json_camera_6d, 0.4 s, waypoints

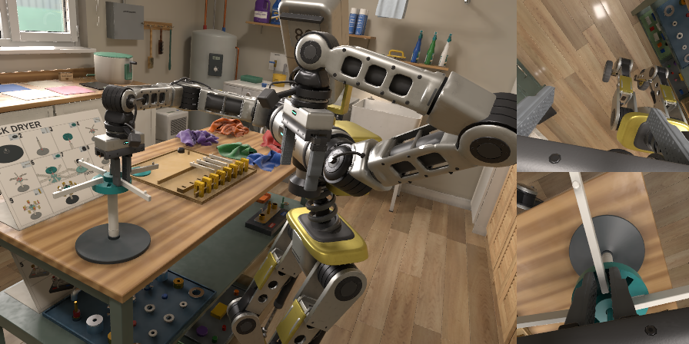R -352 19 963, -11 92 37, -59 24 -77, 17. L 72 -3 684, -11 92 37, -29 -39 88, 110. Base. Camera 631, 11 -92 -37
{"right": {"position": [-0.352, 0.019, 0.963], "rotation": [0.801, 0.305, -0.515, -0.589, 0.243, -0.771], "gripper": 0.017}, "left": {"position": [0.072, -0.003, 0.684], "rotation": [-0.951, 0.007, -0.309, -0.287, -0.389, 0.875], "gripper": 0.110}, "base": [0.000, 0.000, 0.000]}

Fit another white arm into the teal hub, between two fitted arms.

{"right": {"position": [-0.339, -0.023, 0.989], "rotation": [0.801, 0.305, -0.515, -0.588, 0.243, -0.771], "gripper": 0.024}, "left": {"position": [0.071, -0.003, 0.684], "rotation": [-0.951, 0.007, -0.309, -0.287, -0.389, 0.875], "gripper": 0.110}, "base": [0.000, 0.000, -0.001]}
